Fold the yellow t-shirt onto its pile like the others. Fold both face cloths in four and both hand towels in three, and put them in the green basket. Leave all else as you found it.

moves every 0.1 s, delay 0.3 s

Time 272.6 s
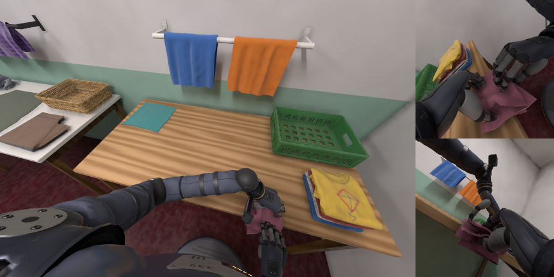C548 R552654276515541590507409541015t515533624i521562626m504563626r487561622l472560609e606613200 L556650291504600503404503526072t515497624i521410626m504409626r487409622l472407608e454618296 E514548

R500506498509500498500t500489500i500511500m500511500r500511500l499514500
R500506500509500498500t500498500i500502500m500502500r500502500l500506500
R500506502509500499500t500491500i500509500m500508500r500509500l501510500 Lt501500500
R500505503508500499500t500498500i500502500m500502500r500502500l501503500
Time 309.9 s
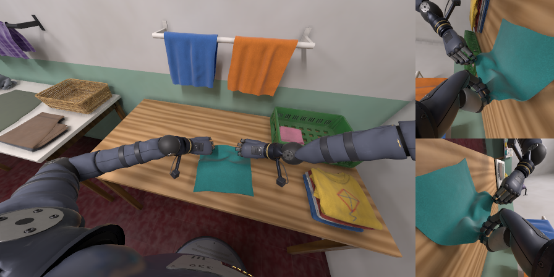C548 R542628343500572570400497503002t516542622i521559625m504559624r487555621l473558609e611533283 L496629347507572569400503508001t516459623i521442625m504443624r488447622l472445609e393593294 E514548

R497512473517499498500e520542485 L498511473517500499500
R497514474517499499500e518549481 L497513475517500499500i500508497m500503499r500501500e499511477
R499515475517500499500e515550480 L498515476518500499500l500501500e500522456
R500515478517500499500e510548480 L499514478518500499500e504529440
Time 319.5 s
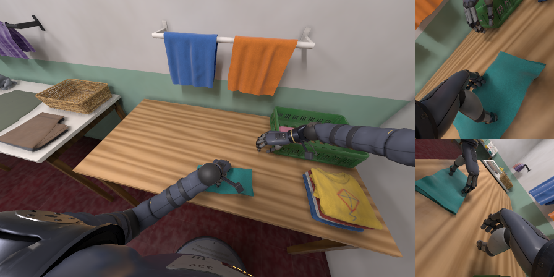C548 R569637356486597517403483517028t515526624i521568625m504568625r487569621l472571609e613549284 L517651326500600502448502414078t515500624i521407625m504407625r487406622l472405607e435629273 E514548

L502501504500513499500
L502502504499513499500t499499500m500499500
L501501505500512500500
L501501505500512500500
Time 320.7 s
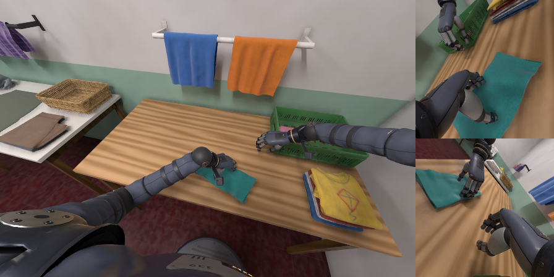C548 R569637356486597517403483517028t515526624i521568625m504568625r487569621l472571609e613549284 L519651332501600501410501457078t515500624i521407625m503407625r487406622l472405607e426620289 E514548

L501502504500513500500t499499500i501500499
L501502504500513500500
L502502504500512500500m500499500
L502502504499512500500
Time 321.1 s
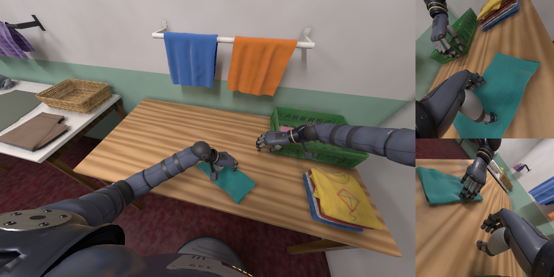C548 R569637356486597517403483517028t515526624i521568625m504568625r487569621l472571609e613549284 L520651333502600501403502475078t515500624i520407626m504407626r487406622l472405607e426617294 E514548

L502502504499513500500
L502502504500513501500m500499499
L502502504500513501500
L502502504500513500500t499499501
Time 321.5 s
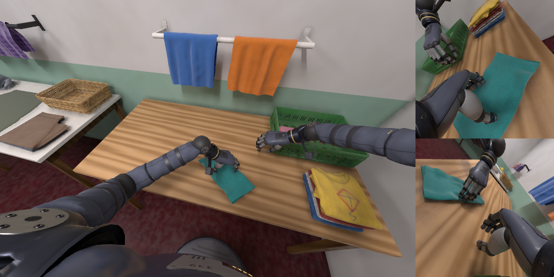C548 R569637356486597517403483517028t515526624i521568625m504568625r487569621l472571609e613549284 L521651335502600500400502494077t515500624i521407625m504407626r487406622l472405607e427614298 E514548

L501502503500513500500m500498500
L502502503500513500500
L502502504499513500500t499499500
L502502504499513500500t499500500i500502501m500501501r500504500l500503501
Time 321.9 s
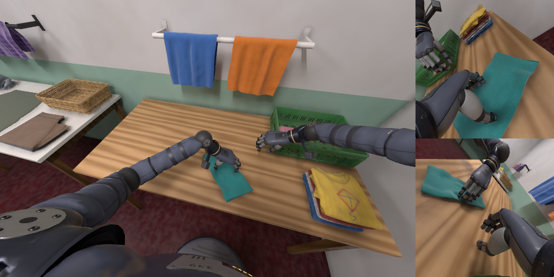C548 R569637356486597517403483517028t515526624i521568625m504568625r487569621l472571609e613549284 L521651337501600501401501513077t515499625i521407625m504407625r487406622l472405607e430611302 E514548

L502502504500514500500t500496500i500505500m500502500r500507500l500505502
L502502504500514500500t500491500i500507500m500504500
L501502504500513500500i500506500l500503501
L502502503500513500500i500505500m500504500r500504500l500504500
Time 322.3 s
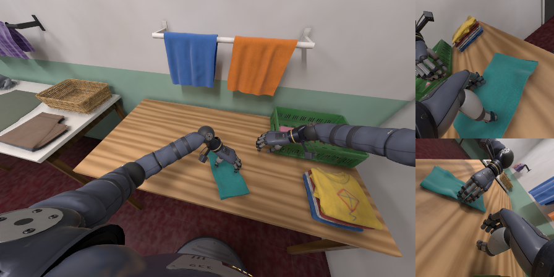C548 R569637356486597517403483517028t515526624i521568625m504568625r487569621l472571609e613549284 L522651339502600500405502532076t516499625i521408626m504408625r488409622l472408608e434608306 E514548

L502503503500512500500t499497500i500504500m500504500r500505500l500505500
L501503503500510500500t499499500r500505500l500505500
L501502502500507500500i500503500m500502500r500505500
Lm500502500l500503500
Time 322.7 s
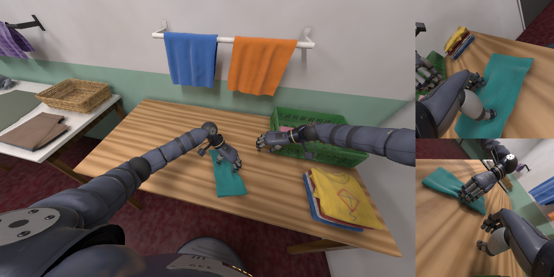C548 R569637356486597517403483517028t515526624i521568625m504568625r487569621l472571609e613549284 L523651340502600500413502550063t517492625i521414625m504412625r488415622l473414609e439606310 E514548

Lt498501499r500503500
hold
Lm500501500r500502500l500501500
Lt499500500i500502500m500502500r500502500l500502500
Lt499499500i500503500
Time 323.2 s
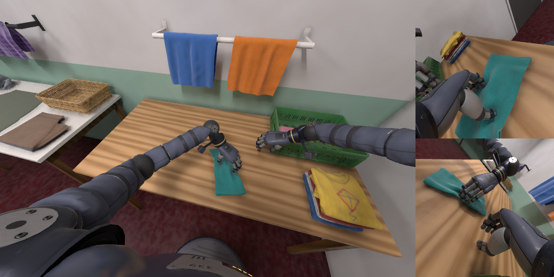C548 R569637356486597517403483517028t515526624i521568625m504568625r487569621l472571609e613549284 L523651341502600500416502555061t516492624i521416625m504415625r488421622l473419609e441605311 E514548

L500502500500501501500i500502500l500501500
L500502501500503501500t499502501i500498501m500497501r500495500l500496500
L501502501500505500500t499503500i500495500m500496500r500491500l500492500
L502502501500507500500t499510500i501488500m500488500r500483500l500487498
L502502500500508500500t499505500i501493500m500494500r500491500l501494500
L502502500500509500500t498510499i501489499m500490500r500490500l500494498
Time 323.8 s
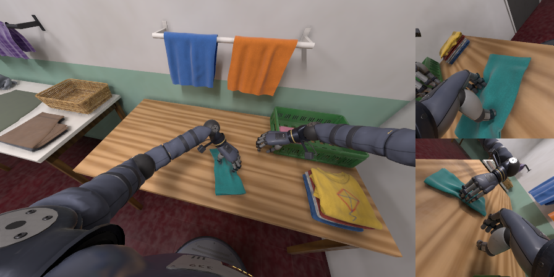C548 R569637356486597517403483517028t515526624i521568625m504568625r487569621l472571609e613549284 L523651341502600500418502557062t516492625i520416626m504415625r488420622l472418609e442604311 E514548

L502502500500509501500t498508499i500492499m500492500l500495498
L501502500500506501500t498508499i500493499m500492500l500494498
L500502500500503500500i500496500l500497499
Lt499504500i500498500r500498499l500498499
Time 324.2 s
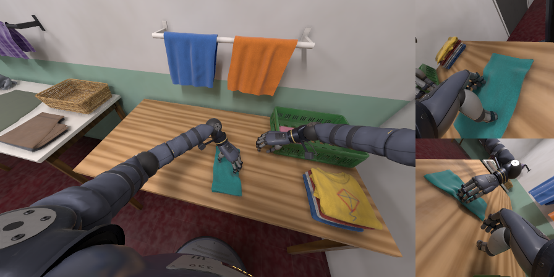C548 R569637356486597517403483517028t515526624i521568625m504568625r487569621l472571609e613549284 L524651342502600500425502567081t516501624i521404625m504405625r488405622l473407608e446602313 E514548

Li501500500m500498500
Lt500499500i500501500m500499500r500503500l500502501
Lt501491501i500505501m500502500
Lt501485501i499508502m500504500
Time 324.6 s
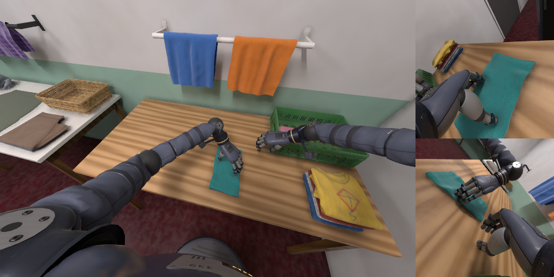C548 R569637356486597517403483517028t515526624i521568625m504568625r487569621l472571609e613549284 L524651342502600500428502570090t515505625i521399625m504400625r488403622l473403606e447602313 E514548

Lt501483501i500509502m500505500
Lt500488500i500506501r500501500l500501500
Lt500496500i500503500r500503500l500502501
Li500502499m500502500r500504500l500503501
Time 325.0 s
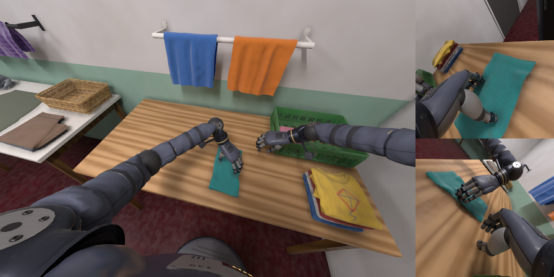C548 R569637356486597517403483517028t515526624i521568625m504568625r487569621l472571609e613549284 L524651342502600500428502570078t515497625i521404626m504403625r488405622l473405607e447602313 E514548

Li500502499m500503500r500504500l500503501
R499501501 L499498500499499500500t500502499i500501499m500502500r500501500l500501501
R497501502 L499494500499498500500t500506499i500499500r500498500l500498500
R495501503500499500500e499506502 L498489502499497500500t500509499i500498500m500499500r500496500l500497499
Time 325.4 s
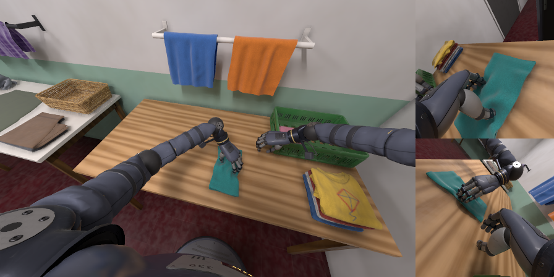C548 R569637356486597517403483517028t515526624i521568625m504568625r487569621l472571609e613549284 L524651342502600500428502570069t515491625i521408626m504406625r488409622l473408608e447602313 E514548

R494501504e498507502 L496485503498495500500t500504500i500501500m500502500r499500500l499500500
R493501504499500500500e497506502 L494488505499493499500t500501500r500501500l500501500
R492501504e496504503 L493493507500492498500t500497500m500503500r500503500l500502501
R492502503e496505505 L491496510500492497500t501500500i500499500m500501500r500504500l500503501
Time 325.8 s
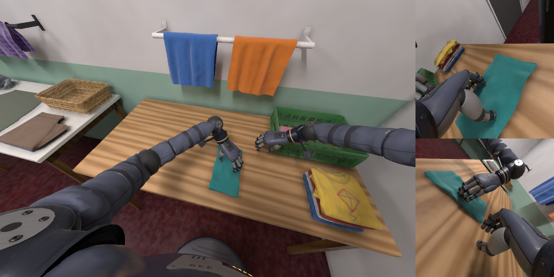C548 R567638356486598517403483517028t515526624i521568625m504568625r487569621l472571609e612551284 L523647342502600498426503567075t515497624i521407626m504407625r488407622l472406607e445601314 E514548

R491502504499500500500 L490496513499491497500t500495500i500502500m500502500r500506500l500505501
R490503504 L489497515499491497500t500498500m500503500r500502500
R490503504499501500500 L488497517500491497500t500496500i500507500m500505500r500505500l500506500
R489503504 L489499518500491497500t500496500i500505500m500505500r500505500
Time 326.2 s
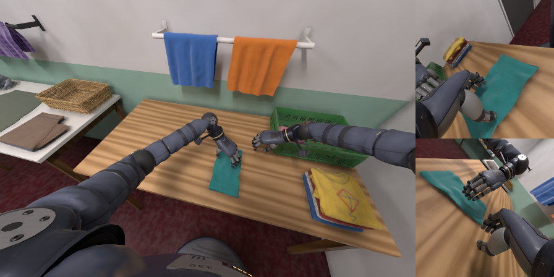C548 R564638358486598516403483517028t515526624i521568625m504568625r487569621l472571609e610553286 L520644346506600498418506557072t515496625i521409626m504410625r487411622l472409609e439602313 E514548

R489503504 L491499518500491498500t500493500i500507500m500508500l500506500
R488504504499500501500 L493499517500491498500t500496500m500505500r500505500
R488504504 L496499517501492497500t500494500i500505500m500505500r500505500l500505500
R487504504499501500500 L498501515501493497500t500496500i500505500m500505500r500505500
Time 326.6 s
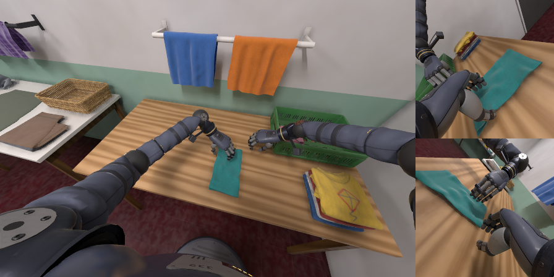C548 R559640360486598514403483518028t515526624i521568625m504568625r487569621l472571609e607554289 L515642354510599498411510545061t515491625i521415625m504415625r487417622l472417609e436602313 E514548

R486504505499501500500 L499502514500494498500t500493500i500505500m500505500r500505500l500505500
R485504505 L500502515500494498500t500496500i500505500m500505500r500505500
R485505505499500500500 L501503516500494498500t500496500i500505500m500505500r500505500l500505500
R483505505 L501505515500495498500t500496500i500505500m500505500r500505500
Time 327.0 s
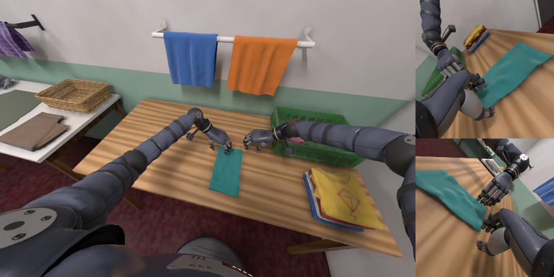C548 R553641362485598513403483519028t515526624i521568625m504568625r487569621l472571609e602556291 L513643361514599500407513534047t515485625i521422626m504422625r488423622l472422609e435602313 E514548

R483505505499500501500 L502505514501495498500t500496500i500506500m500505500r500504500l500503500
R487504504499500501500 L501503511501495499500t500495500
R490503502 L501502508500497499500i500502500m500501500
Lt500492498i500504499m500502499
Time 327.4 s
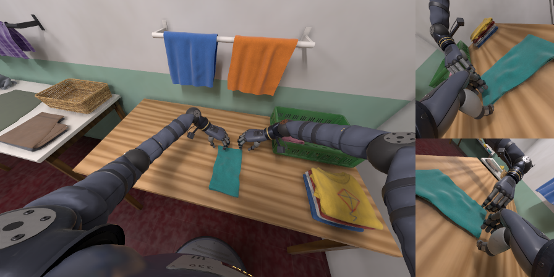C548 R546644364485598511403483519028t515526624i521568625m504568625r487569621l472571609e597558294 L514644368517599501405516526036t515479625i521428626m504429625r488429622l472428609e438601313 E514548

Lt500499500i500501500m500501500
R500500500
hold
L500501500i500499500
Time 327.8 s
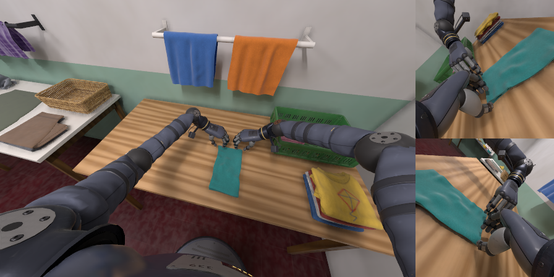C548 R543645365484598510403483519028t515526624i521568625m504568625r487569621l472571609e595559295 L514645370518598502404517523025t515473624i521433625m504432625r488431622l472429609e439601314 E514548

R500502500 L500503501
R500504501 L502504501501499500500
R499507501 L503506501
R499509501 L503509501
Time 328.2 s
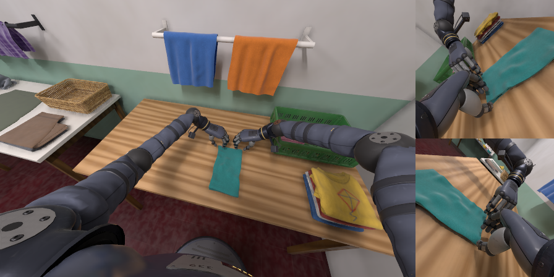C548 R543645365484598510403483519028t515526624i521568625m504568625r487569621l472571609e595560295 L514646371518598502404517523028t515475625i521432625m504432625r488431622l472429609e439601314 E514548

R499508501 L502508502
R499506501 L502505502
hold
hold
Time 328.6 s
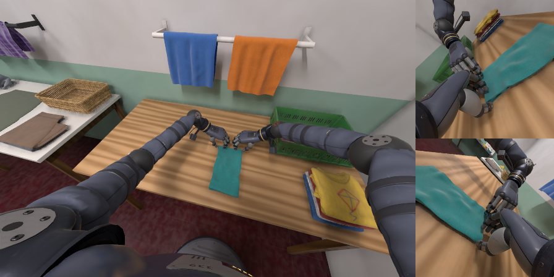C548 R542649365484598510403483519028t515526624i521568625m504568625r487569621l472571609e593563296 L515649371518598503404517522028t515475625i521432625m504432625r488431622l472429609e441601313 E514548

hold
R500500500 L500501500
R500502500 L500502500
R500503500 L501503500
R500503500 L501503499
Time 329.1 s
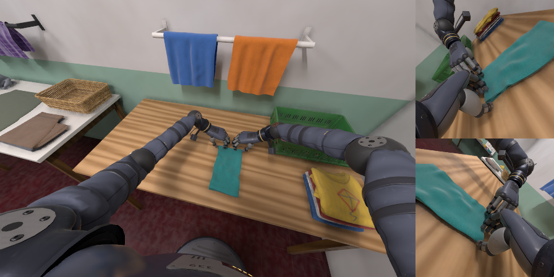C548 R542649366484598510403483519028t515526624i521568625m504568625r487569621l472571609e593564296 L516649372518598503404517522028t515475625i521432625m504432625r488431622l472429609e442601314 E514548

R499503500 L500503499
R499503500 L500504500
R499503501t500502500i500499500r500494500l500494500 Lt500498500i500501500r500506500l500506500
Rt501508498i500496499m500498499 L501504500t500493498i500503499m500501499
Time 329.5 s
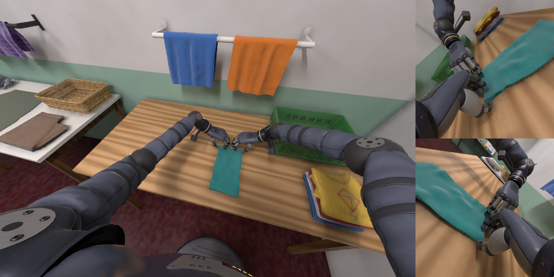C548 R542651366484598510403483519027t515526624i521568625m504568625r487569621l472571609e592565296 L516650372518598503404517522028t515475625i521432625m504432625r488431622l472429609e442602313 E514548

R499502501t501514497i499493499m500496499 L502504500t501488497i500506498m500503499
R499502501t501514496i499492498m500496499 L502503499t501485496i500507498m500504499
R499502501t501510497m500497499r500499500l500499500 L501502499t501489497i500506499
R499502500t500506498i500494498m500497499r500498500l500498500 L501502500i500505499m500502500r500501500l500501500
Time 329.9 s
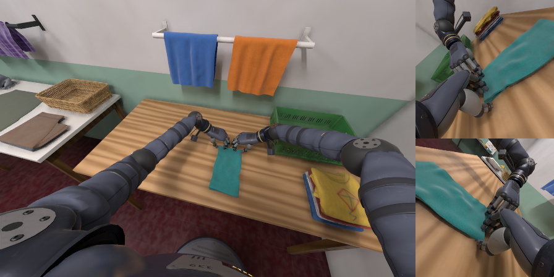C548 R542651366484598510403483519021t516530623i521566625m504567625r487563621l472565609e592566297 L516651372518598503404517522023t515471624i521433625m504433625r488436622l472434609e443602314 E514548

R498501500l500498500 L501502500t500496499i500505499m500502500r500502500l500502500
R498502501t500503499i500495499m500498500r500498500l500498500 L501502500t500496499i500505499m500502500l500502500
Ri500495499 L502503500m500502500r500502500l500502500
R499502500t501503499 Lm500502500l500502500
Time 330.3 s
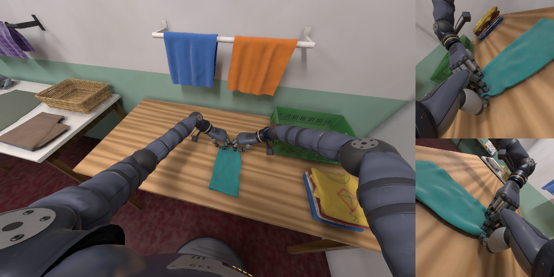C548 R541652366484598511403482519007t516541621i521562624m504563624r487561621l472563609e591566297 L517651372518598503404517522008t516460621i521437624m504436624r488437622l472435609e443602314 E514548

R498503501t501504499i500495499m500499500r500499500l500499500 L501503500t500498500i500504499r500502500
Lt500498500m500501500l500502500
Rr500499500l500499500 Lt500497500i500504500m500501500
Rt501505499i500495499m500499500r500498500l500498500 Li500505499r500501500
